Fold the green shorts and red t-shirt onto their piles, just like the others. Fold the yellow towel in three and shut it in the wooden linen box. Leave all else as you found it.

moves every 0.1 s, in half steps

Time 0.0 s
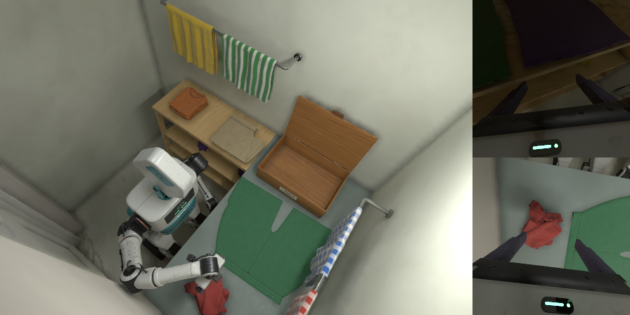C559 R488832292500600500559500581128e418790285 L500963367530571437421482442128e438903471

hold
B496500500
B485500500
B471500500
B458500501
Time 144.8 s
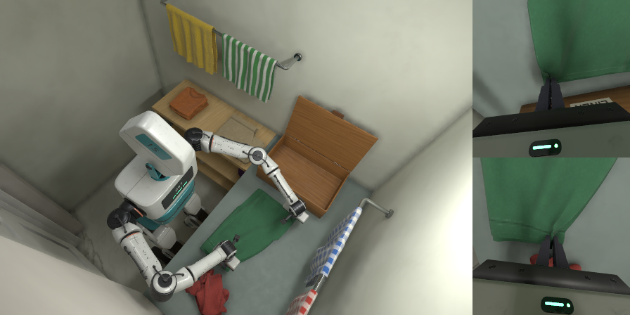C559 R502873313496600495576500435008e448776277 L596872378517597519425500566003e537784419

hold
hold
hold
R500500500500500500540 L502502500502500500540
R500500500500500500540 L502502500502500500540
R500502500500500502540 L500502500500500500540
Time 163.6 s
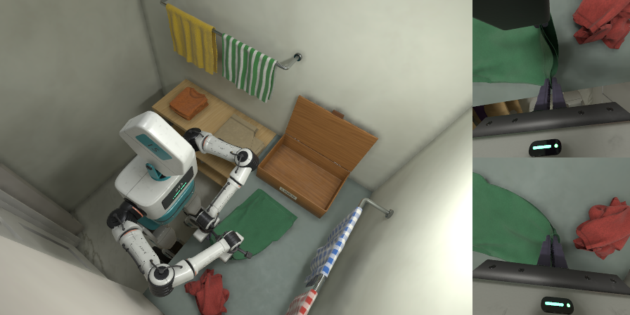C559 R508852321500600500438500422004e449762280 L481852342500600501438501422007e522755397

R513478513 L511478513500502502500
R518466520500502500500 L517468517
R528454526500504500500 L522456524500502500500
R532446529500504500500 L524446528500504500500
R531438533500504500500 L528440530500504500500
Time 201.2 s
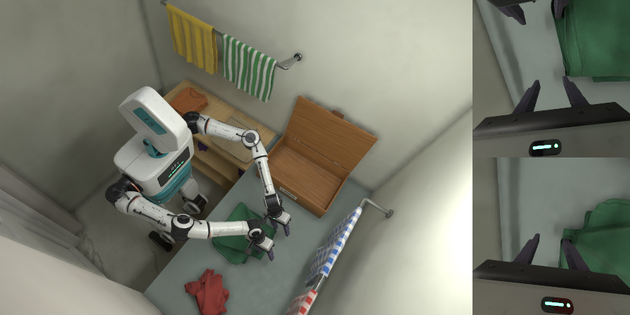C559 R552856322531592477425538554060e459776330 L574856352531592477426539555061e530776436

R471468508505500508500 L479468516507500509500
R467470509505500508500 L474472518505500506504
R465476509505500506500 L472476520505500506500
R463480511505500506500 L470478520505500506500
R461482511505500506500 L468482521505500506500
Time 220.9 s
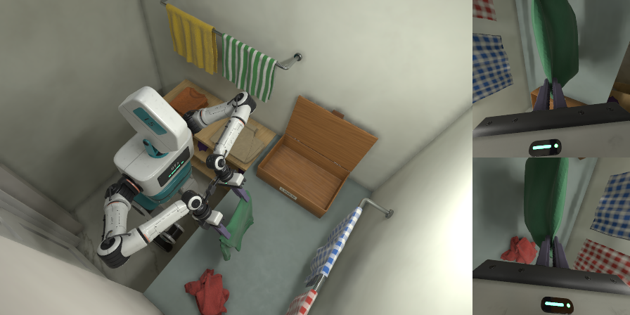C559 R504799328551582474574443463007e411744299 L525799370552582475427557537008e518735456

B499500511
B499500518
L500498502 B498500526
L500498502 B498500533
R500498502 L500498504 B497500540
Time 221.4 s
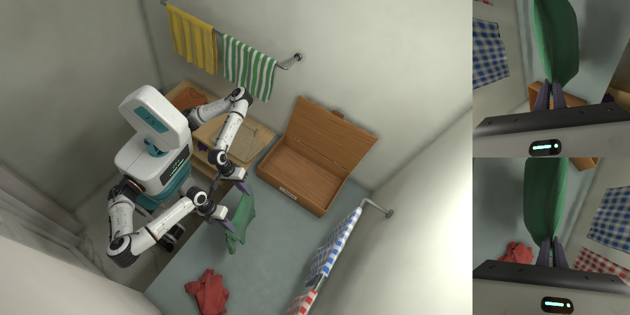C559 R511799336553582478576443469007e420744300 L528799380553582480424557531008e514734464

B497500546
R500498502498498500500 B497500553
B496500559
R500500500 B496500563
B496499568
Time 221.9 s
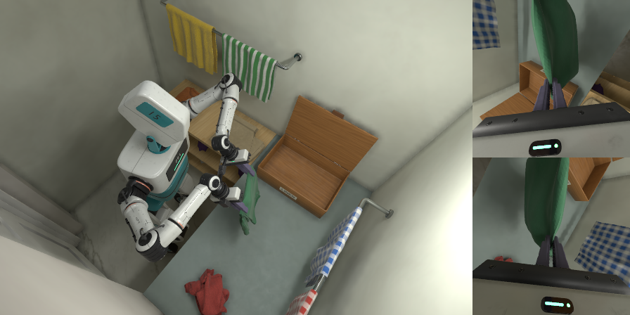C559 R523799357556582488581443485007e443744305 L532799403556582490420557516008e501735486

B495499572
L500500502 B495500575
R500498502 B495500578
B495500580
B495499581
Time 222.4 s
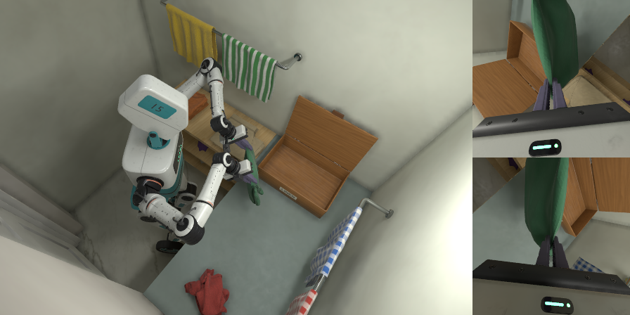C559 R535799396557582506582443511007e473744321 L529799443557582508419557490008e476735510

B495499582
B494500582
B494500581
B495500579
B495499577
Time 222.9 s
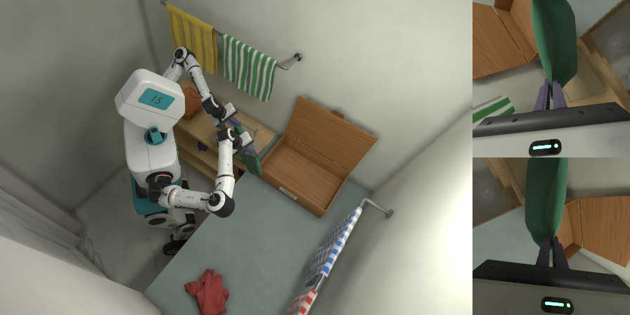C559 R534799436552582523574443536007e499744345 L514799479551582525426557465008e443735527

B495499574
B496500571
B496500567
B496500562
R500498496 B496500556
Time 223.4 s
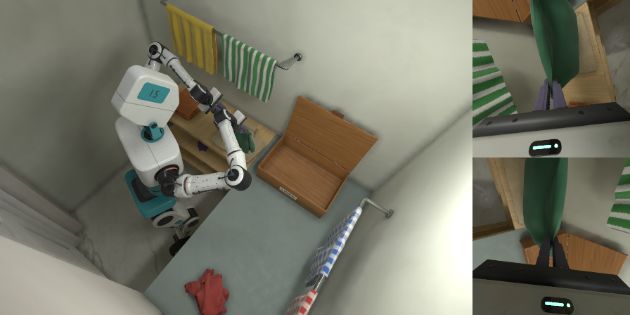C559 R524799469544582536562443554007e513744372 L493799504543582538437557447008e411735532

L500498498 B497500550
B497500544
B498500538
R500500498500500500500 B498500531
B498500523
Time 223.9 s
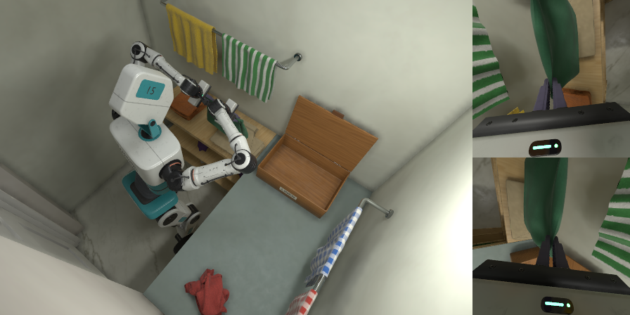C559 R513799487538582543553443563007e519744389 L477799517536582544447557438008e393735531

R502500498 B499500516
R502498496 L502498498 B500500508
hold
hold
hold
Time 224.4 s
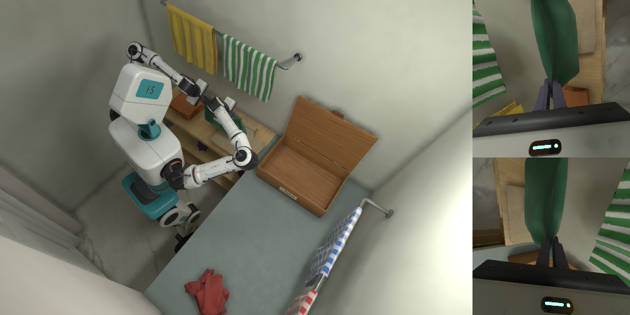C559 R511799489536582544551443564007e520744392 L475799519535582545449557436008e390735530

hold
hold
L498500500
hold
hold
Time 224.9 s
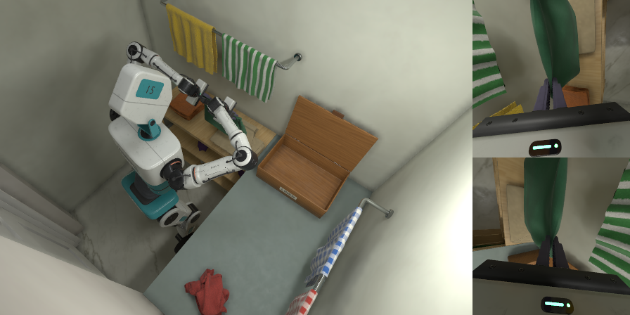C559 R511799489536582544551443564007e520744392 L474799519535582545449557436008e389735530

hold
hold
hold
hold
hold
hold
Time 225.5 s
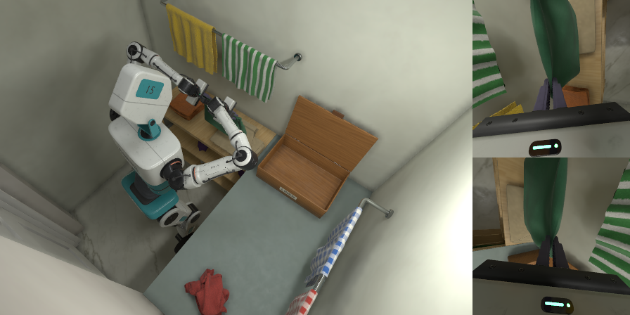C559 R511799489536582544551443565007e520744392 L474799519535582545449557436008e389735530

R504500500500500498500 L504500500502500498500
R512500503504500496500 L512500503504500496500
R523500508509498493500 L522500506506498495500
R533500511511498491500 L529500508511498491500
R543502516515498489500 L541500511515498487500
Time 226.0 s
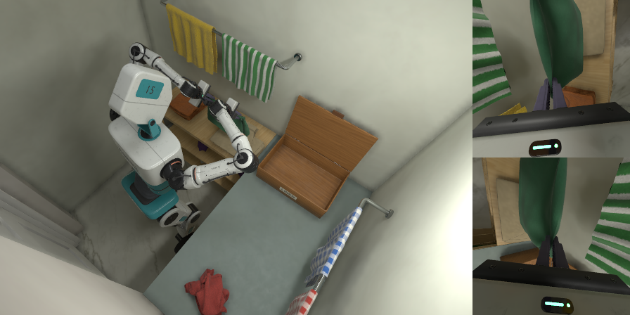C559 R517799492540577550547436561007e521746390 L480800520539577551452564440008e393734529

R551502520519496486500 L549500516519498484500
R554502522521496484500 L553502520521498484500
R554502526522496482500 L552502522521496484500
R554502530522498482500 L552502526520498482500e538504479
R554504530521498484500 L552502528520498482500
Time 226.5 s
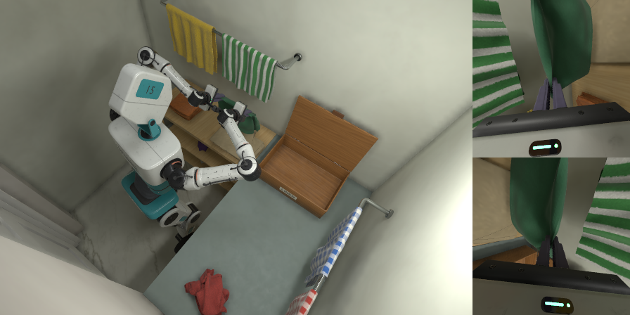C559 R532800499549559564535420548007e524754386 L494800527548559565465581453008e403735524

R550504530519498488500e508524495 L550504530517500485500
R550506530515498489500 L548508530515500489500
R547508534513500489500 L548508532513500489500
R545510534513500491500 L545510534511500491500
R543512534513500491500 L543510534511500491500
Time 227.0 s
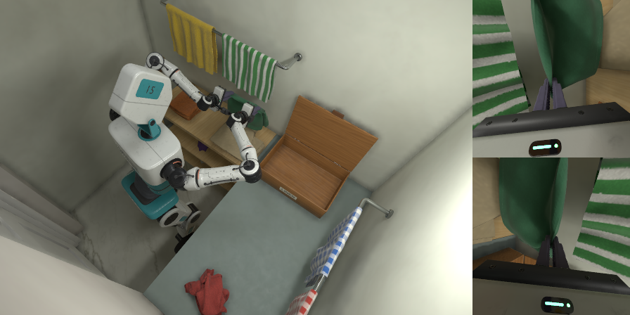C559 R545803508553546572527411537007e527761387 L507803536552546572473589463008e412741522

R540510531511500491500 L541510533511502491500e525520494
R534508529509500493500 L536510531511502493500
R526506524508500495500 L526506526509500493500
R517504515506500497500 L517506517
R509502509504500496500 L511502509504500496500
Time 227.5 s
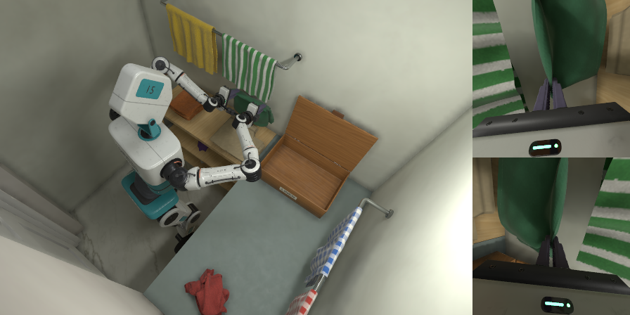C559 R552805515555539574523408531007e528767391 L515805542554538575477592469008e417746521

R504498504 L504500504
hold
hold
hold
hold
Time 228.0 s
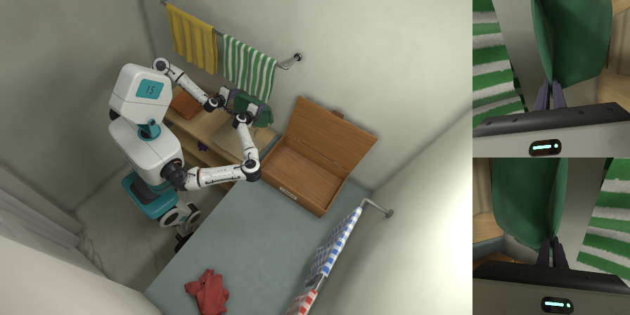C559 R552805515555538575522408531007e528767392 L515806543555537575478593470008e418747521

L500498500
hold
hold
L500498500
R500500500502500498500
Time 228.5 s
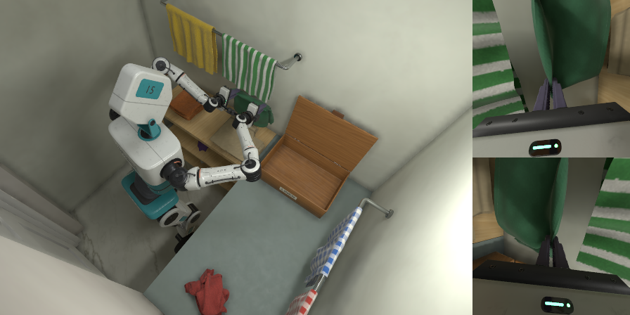C559 R552805515555538574522408531007e528767392 L515805543555537575478593470008e418746521

hold
hold
hold
hold
hold
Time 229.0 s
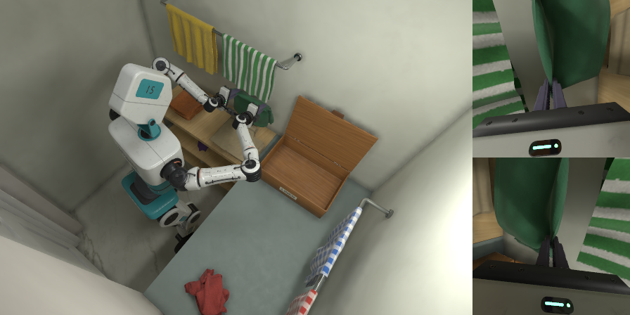C559 R552805515555537575522407530007e528768392 L515805543555537575478593470008e418746521

hold
hold
hold
hold
hold
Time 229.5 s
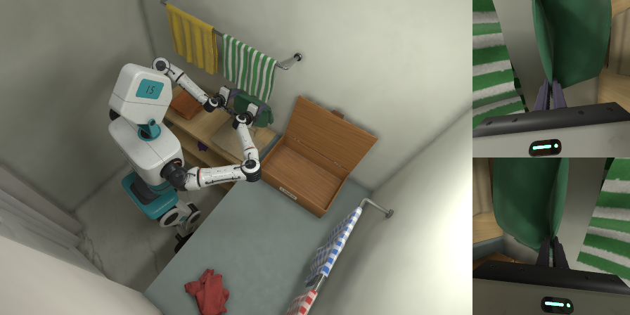C559 R552806515555537575522407530007e528768392 L515805543555537575478593470008e418746521

R498500498 L498502498
R496506496500500500500 L496506496500500500500
R495514492 L495514492
R493520489500500502500e500500494 L493520489498500500500
R489526485e501502492 L489526485496500502500
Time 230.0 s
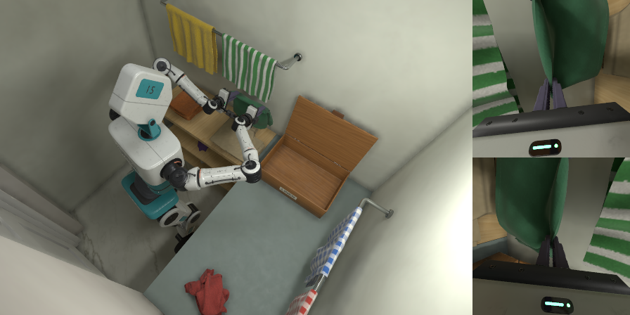C559 R551809514555538575523408531007e528768391 L514808541555538574477592469008e418748521

R488530481498500502500e503512488 L485530483496500502500
R484534479496502504500e503512490 L484534479496500504500
R484532479496502504500 L484534477496500506500
R482536476494500503500 L482534476494500503500
R482536474494500505500 L482532476494500503500
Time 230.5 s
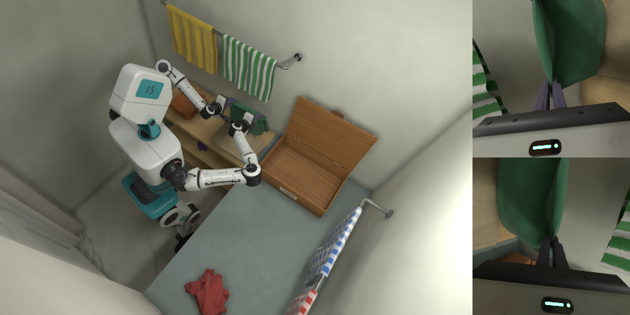C559 R546819507553544572526410535007e529771388 L509818535553545572474589464008e419750522

R482534474494500505500 L482532474494500505500e504504498
R482532476494500503500 L482534474494500505500e506504497
R482532476494500503500 L480534474494500505500e506508498
R482532474494500505500 L480534474494500505500e506510500
R482532474494500505500 L480532474494500503500e506510498
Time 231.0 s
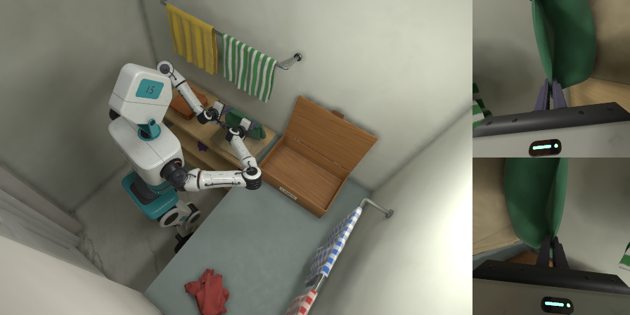C559 R541828500551551569531414541007e529773385 L504828528551552569469586458008e421752522

R480534474494500505500 L480532474494500503500
R480534474494500505500 L482534476494500505500
R482534474494500503500 L482534474494500505500
R482534476494500503500 L482534474494500505500
R482534476494500505500 L482534476494500503500
